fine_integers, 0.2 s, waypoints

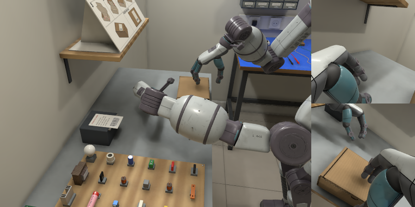R 537 -50 917, -7 0 -100, 100 6 -7, 69, tips 21 14 153, 30 104 154, 6 103 154. L 773 62 873, -21 -70 -68, -87 45 -19, 31, tips 21 -32 153, 30 -84 155, 6 -84 154. Base. Camera 580 1011 1467, 16 -82 -55, -98 -18 -1
53674,-5011,91670,-21205,-22517,783,6897,2118,1415,15303,2980,10443,15439,590,10261,15447,77307,6208,87350,11904,-21465,7431,3141,2139,-3221,15297,3004,-8397,15481,605,-8408,15443,0,0,0

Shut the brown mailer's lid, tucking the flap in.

54257,-5412,92670,-20339,-23330,822,5245,2117,2480,15303,2980,9677,15440,591,9240,15451,77564,10323,88350,14093,-22656,8289,3219,2126,-3146,15290,3001,-8439,15470,608,-8453,15442,34,57,0
